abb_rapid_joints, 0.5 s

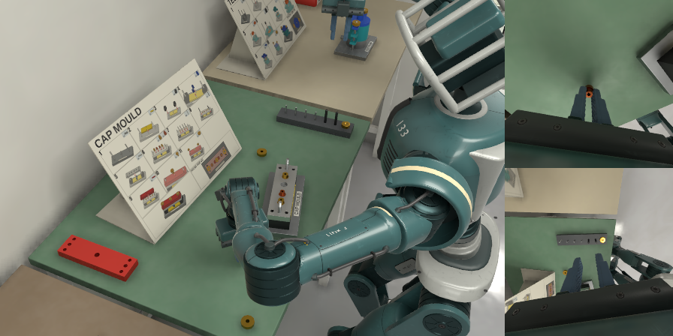R joints 128 73 -100 104 -72 112 -70, 379 -380 302, 0 0 -100, -97 -25 0, 24. L joints 100 56 -117 117 86 -70 14, 395 243 39, 0 0 -100, -72 -70 0, 11. Torso joints 399. Base. Camera 61 967 1046, 29 -68 -68, -92 -40 1
T_ROB_R: MoveAbsJ [127.7,72.6,-99.9,104.1,-72.2,112.4,-70.2], vmax, fine, tool0;
T_ROB_R: g_MoveTo 24.3;
T_ROB_L: MoveAbsJ [100.0,56.5,-117.3,117.0,86.4,-70.4,14.1], vmax, fine, tool0;
T_ROB_L: g_MoveTo 11.2;
Set_torso [398.9];
Set_base [0.0,0.0,0.0];

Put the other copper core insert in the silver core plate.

T_ROB_R: MoveAbsJ [127.8,72.5,-99.9,104.0,-72.1,112.4,-70.2], vmax, fine, tool0;
T_ROB_L: MoveAbsJ [104.8,42.5,-110.4,116.3,98.0,-74.9,24.9], vmax, fine, tool0;
T_ROB_L: g_MoveTo 0.0;
Set_base [-0.2,-0.1,0.0];
